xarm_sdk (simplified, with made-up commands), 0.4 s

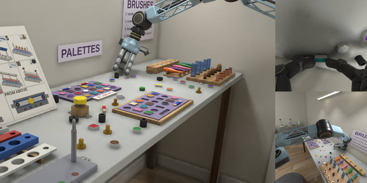R 884 -379 8, 31 24 -92, -26 95 16, 23, tips 0 -25 157, 30 120 162, 0 21 160, -30 116 164. Camera 489 1177 375, 18 -94 -29, -98 -21 6
arm.set_servo_cartesian([884.5, -378.8, 7.7, 170.0, 20.9, -168.6])
arm.set_gripper_position(127)
arm.move_thumb(0.0, -25.4, 157.4)
arm.move_index(30.3, 119.5, 161.7)
arm.move_middle(0.0, 20.7, 159.7)
arm.move_ring(-30.3, 115.8, 164.4)

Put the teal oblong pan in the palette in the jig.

arm.set_servo_cartesian([869.6, -347.6, 23.8, 170.0, 20.9, -177.6])
arm.set_gripper_position(113)
arm.move_thumb(0.0, -24.7, 157.4)
arm.move_index(30.3, 120.6, 161.0)
arm.move_middle(0.0, 18.7, 159.7)
arm.move_ring(-30.3, 116.2, 163.8)
